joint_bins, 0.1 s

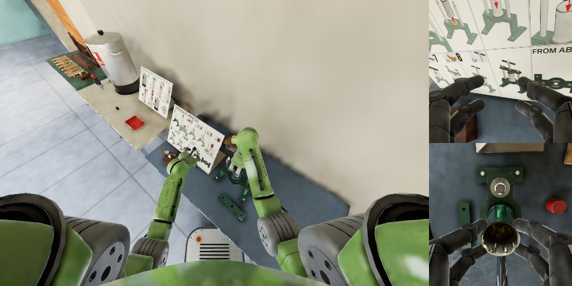R joints -12 -32 76 64 53 -138 104, 430 -125 207, 0 0 -100, 77 -64 0, 31, tips 19 -23 145, 18 24 145, -18 24 145, -18 -25 145. L joints -7 -28 40 81 14 -56 73, 554 139 130, 70 -8 -71, -47 -80 -38, 43, tips 18 30 147, 18 -29 146, -18 -29 146, -18 30 146. Torso joints 811. Base. Head 0 54. Camera 105 0 887, 58 0 -81, 0 -100 0

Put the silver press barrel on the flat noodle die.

128 128 127 128 127 129 127 33 128 128 128 128 128 128 128 128 128 128 128 128 128 128 128 128 128 128 128 88 128 128 128 128 128 128 128 128 128 128 128 128 128 128 128 128 128 128
